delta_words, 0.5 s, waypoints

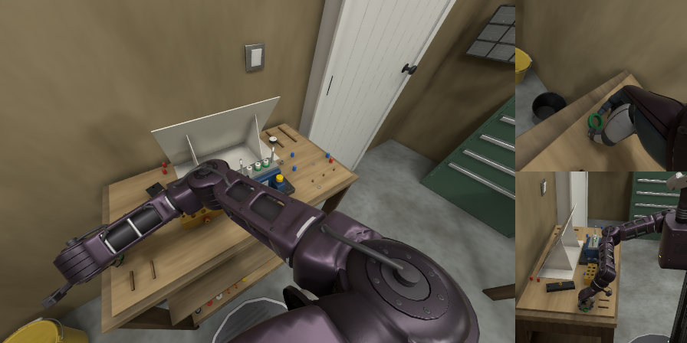R -391 513 151, 0 100 0, -74 0 67, 15, tips 13 20 104, 13 59 105, 5 37 61, -8 34 54, -18 33 49. Base. Head -32 47. Camera 540, 0 73 68, 100 0 0

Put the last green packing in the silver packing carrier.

R down 1 tipaway 0 close 15t500507499i501491499m500500499r500500499l500500499 B500500500
